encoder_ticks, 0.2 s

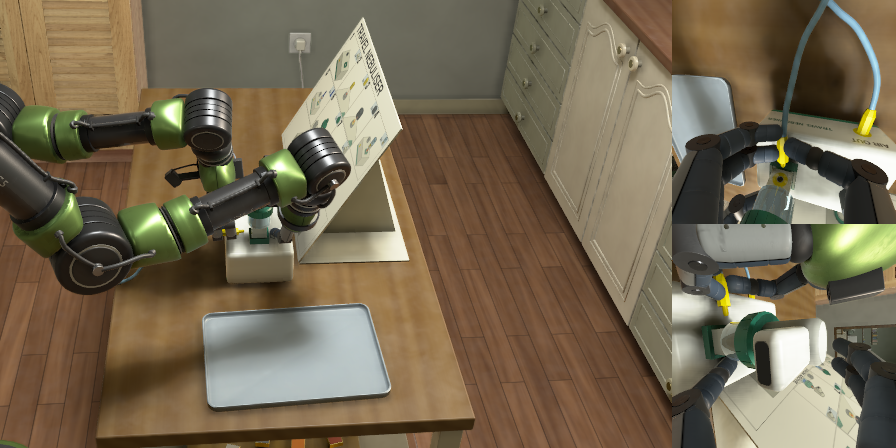R joints 10 24 81 22 -106 -75, 637 -156 137, 23 84 -48, 23 44 87, 104, tips 0 -61 146, 12 60 147, -12 60 147. L joints -39 31 71 -27 -99 -85, 551 -136 81, -4 -25 -97, 51 83 -23, 2, tips 0 8 126, 12 -10 131, -12 -11 131. Torso joints 642. Base. Camera -55 -1148 980, 52 62 -59, 79 -61 6
2162,2323,2966,2302,843,1196,104,0,-61,146,12,60,147,-12,60,147,1603,2401,2853,1736,919,1082,2,0,8,126,12,-10,131,-12,-11,131,642,0,0,2048

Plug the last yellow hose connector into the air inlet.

2162,2322,2964,2302,845,1195,109,0,-66,145,12,60,146,-12,60,146,1607,2413,2843,1739,937,1036,0,0,-1,121,12,0,124,-12,0,124,642,0,0,2048
